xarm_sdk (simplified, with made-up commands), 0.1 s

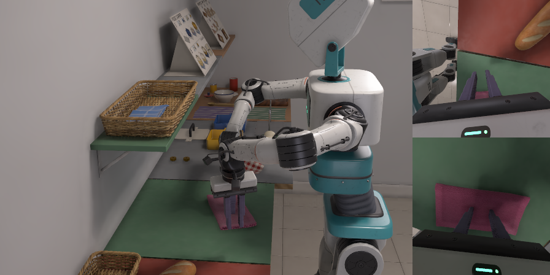R 409 -69 18, 0 0 -100, 32 -95 0, 46. L 362 239 119, 0 -17 -98, 95 32 -6, 26. Base. Camera 223 1676 892, 14 -93 -33, -99 -14 -2
right.set_servo_cartesian([408.6, -69.4, 18.2, -179.9, -0.1, 18.5])
right.set_gripper_position(308)
left.set_servo_cartesian([361.9, 238.9, 119.2, -176.6, 9.4, 109.3])
left.set_gripper_position(171)
base.move(0.0, 0.0, 0.0)

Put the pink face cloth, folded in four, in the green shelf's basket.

right.set_servo_cartesian([409.4, -69.9, 11.7, -179.9, -0.1, 18.5])
right.set_gripper_position(42)
left.set_servo_cartesian([361.8, 238.7, 119.2, -176.6, 9.4, 109.3])
base.move(-0.1, 0.0, 0.0)
